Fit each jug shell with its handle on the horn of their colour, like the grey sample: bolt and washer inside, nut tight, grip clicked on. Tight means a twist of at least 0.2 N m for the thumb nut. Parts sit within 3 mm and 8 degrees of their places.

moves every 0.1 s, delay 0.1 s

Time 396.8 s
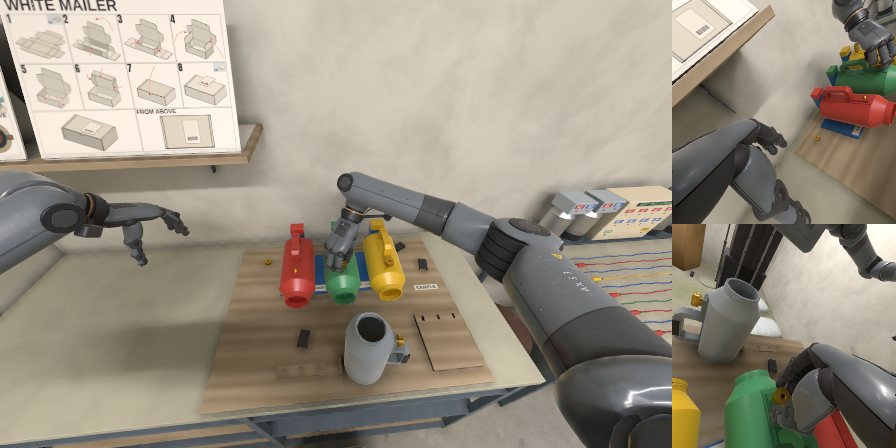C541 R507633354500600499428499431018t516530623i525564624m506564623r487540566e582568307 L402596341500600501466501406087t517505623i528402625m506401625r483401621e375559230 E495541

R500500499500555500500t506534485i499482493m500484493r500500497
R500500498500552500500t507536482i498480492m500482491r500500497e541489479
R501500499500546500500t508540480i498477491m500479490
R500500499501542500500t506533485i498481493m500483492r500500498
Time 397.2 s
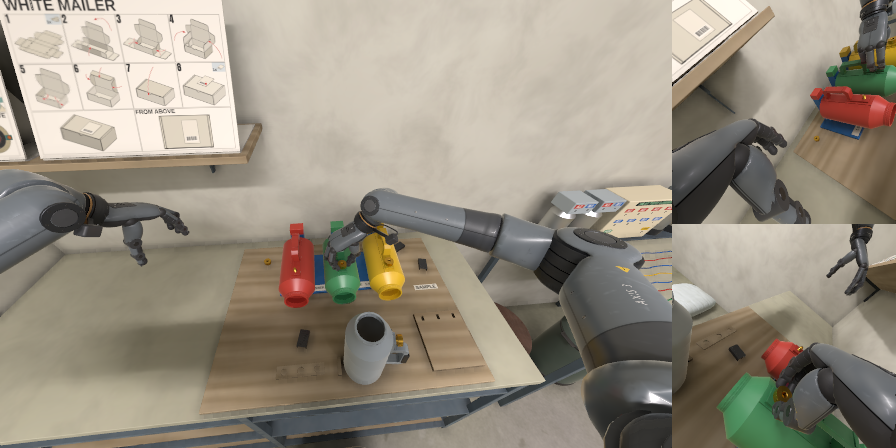C541 R507633354501600499400501500016t515532622i525564624m506564623r487540562e599565300 L402596341500600502466501406087t517505623i528402625m506401625r483401621e375559230 E495541

R500500499501536501500t502513496i499493498m500493498r500500501
R500499499500527501500t501500500i500501500m500501500
R500500499500507500500t500499500i500502500m500502500
R501500499501486500500t501499500i500502500m500502500
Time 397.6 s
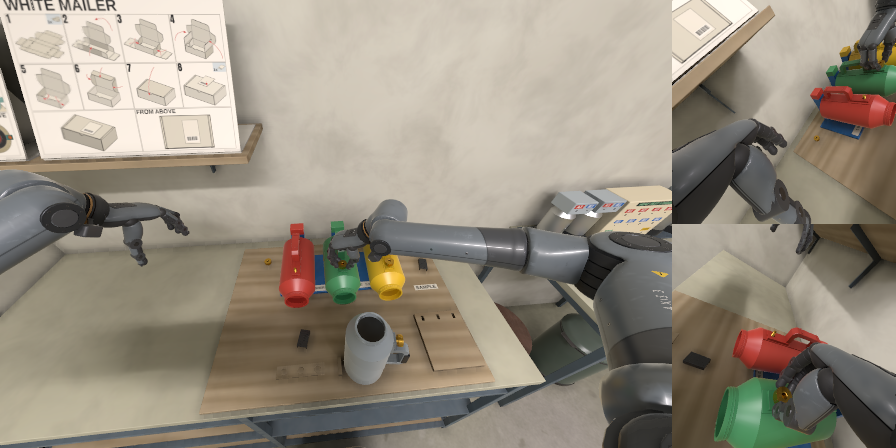C541 R507633354500600499410500544019t515529623i525565624m506565624r487540562e603564296 L402596341500600501466501406087t517505623i528402625m506401625r483401621e375559230 E495541

R501501500501471500500t500499500i500502500m500502500
R500500501500464500500t500498500i500502500
R499499501500459500500m500501500e477515513
R500499500500452500500
